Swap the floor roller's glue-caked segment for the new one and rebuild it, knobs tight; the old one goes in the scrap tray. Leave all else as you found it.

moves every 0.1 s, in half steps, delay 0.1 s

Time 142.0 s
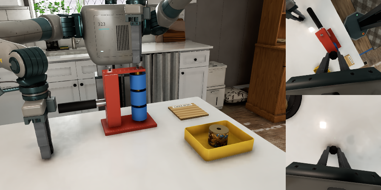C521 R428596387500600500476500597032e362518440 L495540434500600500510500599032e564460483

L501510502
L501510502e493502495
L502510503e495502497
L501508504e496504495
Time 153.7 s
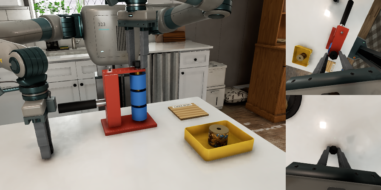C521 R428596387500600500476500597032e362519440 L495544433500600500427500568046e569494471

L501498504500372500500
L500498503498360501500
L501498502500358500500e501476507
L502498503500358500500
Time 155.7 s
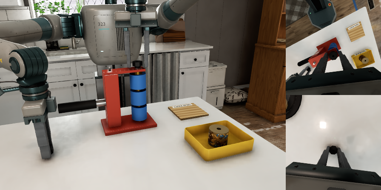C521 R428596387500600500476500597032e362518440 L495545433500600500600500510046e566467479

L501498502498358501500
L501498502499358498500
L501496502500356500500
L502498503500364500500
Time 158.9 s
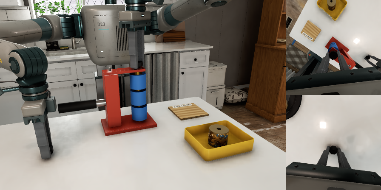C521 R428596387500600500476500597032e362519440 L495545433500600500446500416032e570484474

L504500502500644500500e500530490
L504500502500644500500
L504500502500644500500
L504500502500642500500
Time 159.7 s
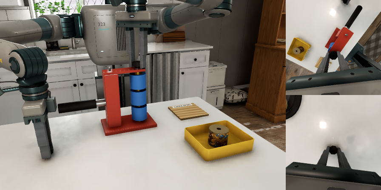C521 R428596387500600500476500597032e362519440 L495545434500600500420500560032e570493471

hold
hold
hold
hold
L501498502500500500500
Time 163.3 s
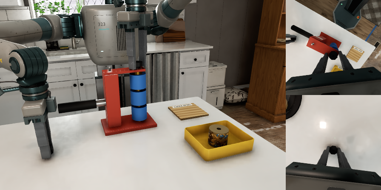C521 R428596387500600500476500597032e362519440 L495545433500600500551500586046e563460482

L502498503499404498500
L502498503499448498500
hold
hold
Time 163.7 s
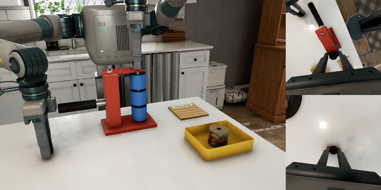C521 R428596387500600500476500597032e362519440 L495545433500600500501500600046e559454485

hold
hold
L500498503500506500460
L500498503500520500460
L500498503500558500462e511522491
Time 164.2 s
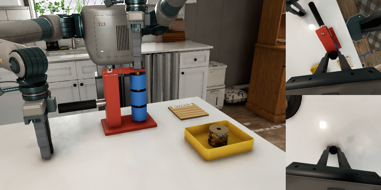C521 R428596387500600500476500597032e362519440 L495545433501600500502500600033e559454485

L501498504500598500500
L501498504501628502500
L501498504501640502500
L501498504500642500500e524550478
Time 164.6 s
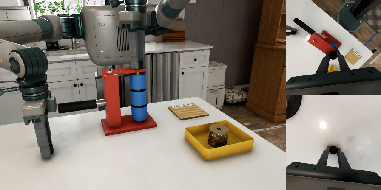C521 R428596387500600500476500597032e362519440 L495545433500600500554500584033e562459483

L501498504500642500500
L501498504500644500500
L502498506500644500500
L502498506500644500500e512544483
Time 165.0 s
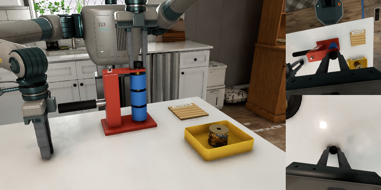C521 R428596387500600500476500597032e362519440 L495545433500600499599500516033e566467480

L502498506502642499500
L502498506502644499500
L502498506502644499500
L504498505502644499500
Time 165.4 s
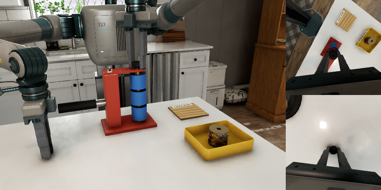C521 R428596387500600500476500597032e362519440 L495545433500600500578500437033e568474477

L504498505500644500500e504538486
L504498505500644500500
L504498505499642498500
L504498505499642498500
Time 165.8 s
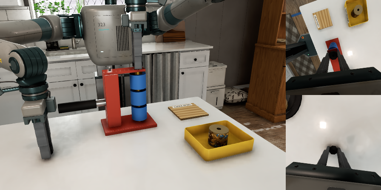C521 R428596387500600500476500597032e362519440 L494545433500600500505500400033e569480475

L504498505499644498500
L504498505499644498500e498530488
L504498505499644498500
L504498505499644498500
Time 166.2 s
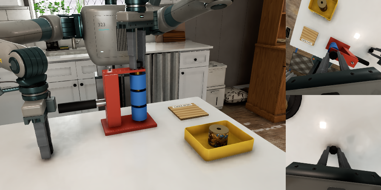C521 R428596387500600500476500597032e362519440 L495545434500600500430500429033e570486473

L502498503499644498500
L502498503499644498500e497528490
L502498503499642498500
L502498503499642498500
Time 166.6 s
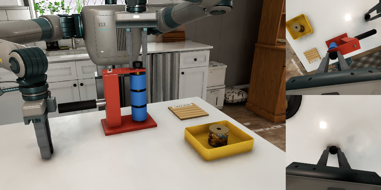C521 R428596387500600500476500597032e362519440 L495545434500600500400500505033e570491472

L502498503499636498500
L502498503500598500500
hold
hold
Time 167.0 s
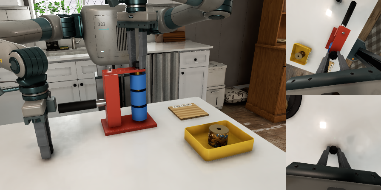C521 R428596387500600500476500597032e362518440 L495545434500600500426500568033e570495470

hold
hold
hold
L501498504499494498513
L501498504499482498500e498492501
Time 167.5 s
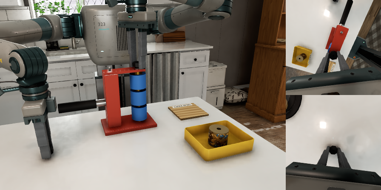C521 R428596387500600500476500597032e362518440 L495545434500600500429500571033e569495470

L500498503500444500500
L501498502498404501500
L501498502500376500500
L502498503500366500500e501476507
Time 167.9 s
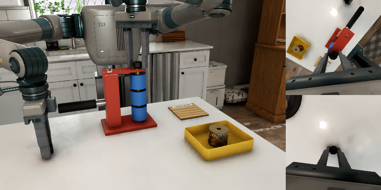C521 R428596387500600500476500597032e362519440 L495545434500600500409500541046e569493471

L501498502500364500500
L502498503498362501500
L501498502498362501500
L502498503498362501500
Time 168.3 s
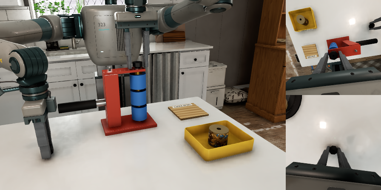C521 R428596387500600500476500597032e362519440 L495545434500600500407500464046e570489472

L501498502500362500500e498472507
L502498503500360500500
L500498503500360500500
L500498503498360501500
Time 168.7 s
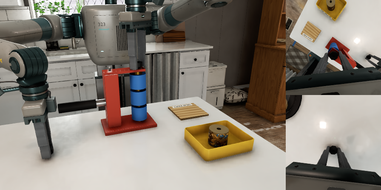C521 R428596387500600500476500597032e362519440 L495545433500600500462500407046e570484474

L500498503498362501500e495470509
L502498503498362501500
L501498502500362500500
L501498502500362500500
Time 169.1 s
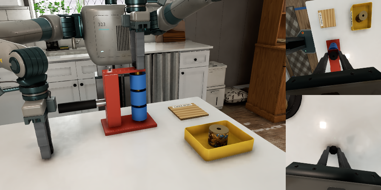C521 R428596387500600500476500597032e362519440 L495545434500600500541500409046e569479475

L501498502500362500500e490466510
L502498503498362501500
L501498504498362501500
L500498503498362501500
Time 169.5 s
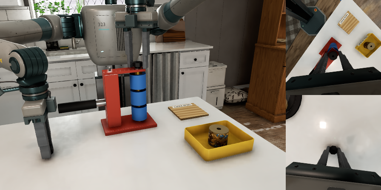C521 R428596387500600500476500597032e362519440 L495545433500600500594500466046e568473477

L500498503500360500500e483462511
L501498502500364500500
L501498502500384500500
L502498503500410500500
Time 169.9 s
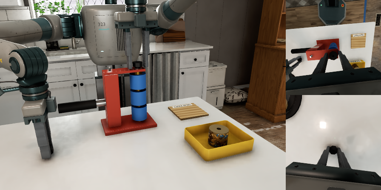C521 R428596387500600500476500597032e362519440 L495545433500600500590500544046e566466480

L502498503500444500500
hold
hold
hold
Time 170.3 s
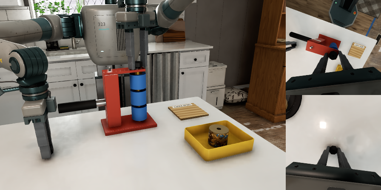C521 R428596387500600500476500597032e362519440 L495545433500600500571500570046e564463481

hold
L500498503500506500460
L500498503500520500460
L501498504500558500467
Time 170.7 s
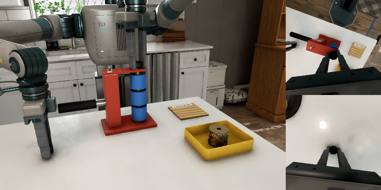C521 R428596387500600500476500597032e362519440 L495545433500600500572500569033e564463481

L501498504500598500500e510530487
L501498504500626500500
L502498506500636500500
L502498506500640500500
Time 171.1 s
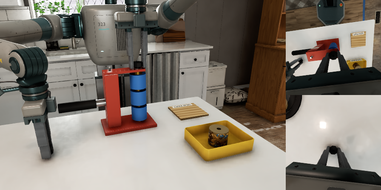C521 R428596387500600500476500597032e362518440 L495545433500600500599500511033e567468479

L502498506500640500500
L504498505500642500500e509542485
L504498505500642500500
L504498505500642500500
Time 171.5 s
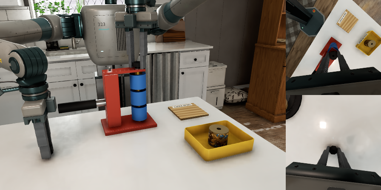C521 R428596387500600500476500597032e362519440 L495545433500600500576500435033e568475477

L504498505500642500500
L504498505500642500500
L504498505500640500500e503534488
L504498505500640500500
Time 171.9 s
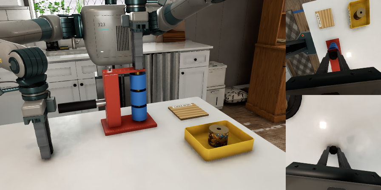C521 R428596387500600500476500597032e362519440 L495545433500600500514500401033e569480475

L504498505500638500500
L504498505500620500500
L504498505500596500500
L504498505500580500500
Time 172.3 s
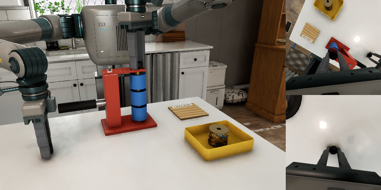C521 R428596387500600500476500597032e362518440 L495545433500600500442500419033e570485473

L504498505500570500500
L502498503500560500500e500510497
L502498503500550500500
L502498503500540500500
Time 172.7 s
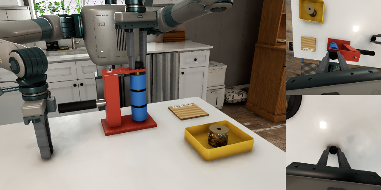C521 R428596387500600500476500597032e362518440 L495545433500600500415500447033e570488472

L502498503500530500500
L502498503500520500500
hold
hold
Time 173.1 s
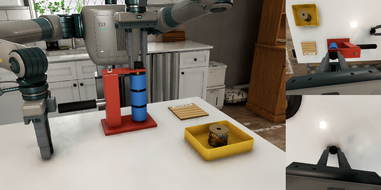C521 R428596387500600500476500597032e362519440 L495545433500600500408500461033e570489472

hold
hold
L502498503500500500500
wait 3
R502474503 L502498503500500500519
R504448505500496500500 L502496503500502500500
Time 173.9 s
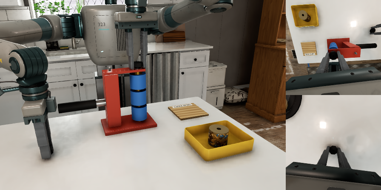C521 R428596387500600500476500597032e362519440 L495545433500600500407500462033e570489472

R512412511499482498500
R522390521500464500500
R531378532500446500500e513442497
R540376540500432500500e522436495
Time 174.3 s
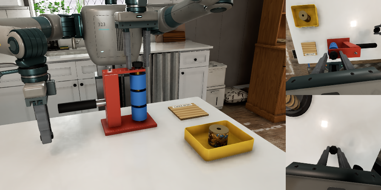C521 R430582388500600500464500593032e362513440 L495545433500600500407500463052e570489472

R545376543500424500500
R546378545500422500500 L502494503
R546378545501420502500 L502476503
R546378545501420502500 L504454505499500498528
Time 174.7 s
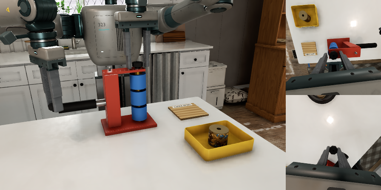C521 R438559396500600500424500565032e365501440 L495544434500600500407500463052e570488472

R547380547501420502500 L516428510
R552386553500418500500e546444497 L536414520
R563402563500414500500e549450497 L566428532e548464541
R576422575500410500500e553446499 L592448544e575460565
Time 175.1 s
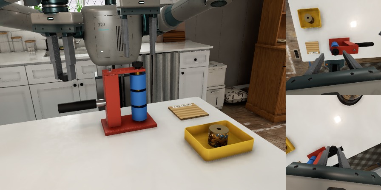C521 R445542403500600500404500528032e370493440 L498533435500600500407500463080e571484474

R587450584500412500500e558450499 L608468552e588470575
R594474589500414500500e563464496 L615476554e591486578
R596492592502418499500e569484491 L615478554e587502577
R590504587502426499500 L615478554e584510576
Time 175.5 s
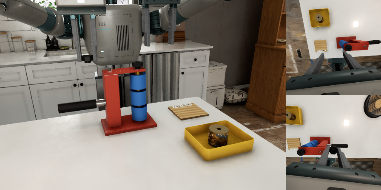C521 R460534416500600499403499477032e379485440 L516528443500600499407500463080e584478486

R566516567502444499500 L611478552e577498584
R541524544500464500500 L605478552e567488587
R517526522 L585482545e553492573
R505520509 L562486533e537500553
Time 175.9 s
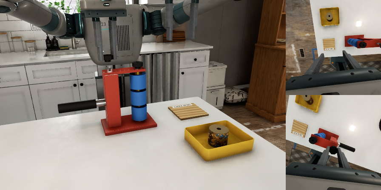C521 R472537426500600500415499448032e388484438 L535524451500600499407500463080e598478500

R500512503502498499500 L533492519
hold
hold
hold
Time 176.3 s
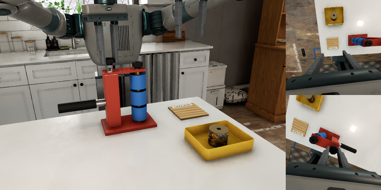C521 R472539427500600500416500446032e389486437 L542523454500600500407500463080e604478508

hold
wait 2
R497500502 L496498501
hold
hold
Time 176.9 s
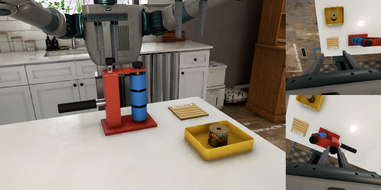C521 R472539427500600500416500446032e389487437 L542523454500600500407500463080e604477508

hold
R497498502 L497498502
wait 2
R498500501
R498504501
R498508501
R498510501
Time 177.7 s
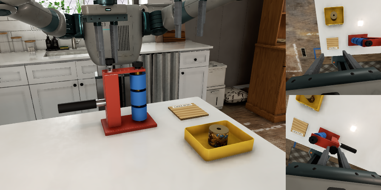C521 R472540427500600500416500446032e389487437 L541523454500600500407500463080e603477507

R498510501
R497510502
R497508502
R497508502
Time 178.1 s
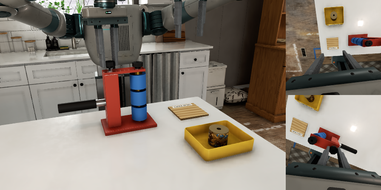C521 R472542427500600500416500446032e389488437 L541523454500600500407500463080e603477507

R498506501
R497504502
hold
hold
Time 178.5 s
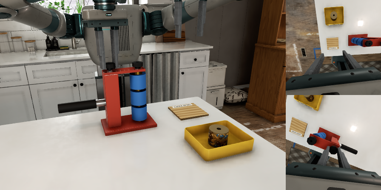C521 R472543426500600500416500446032e388489437 L542523454500600500407500463080e603477507

R497500502500524500500
R497500502500550500500
R498500504500588500500e502486503
R498500504500616500500
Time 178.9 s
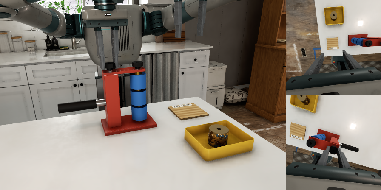C521 R472543426500600500408500461032e388488437 L541523454500600500407500463080e603477507

R500500503500634500500e501474507
R500502503500640500500
R500502503500642500500e502470509
R500502503500644500500
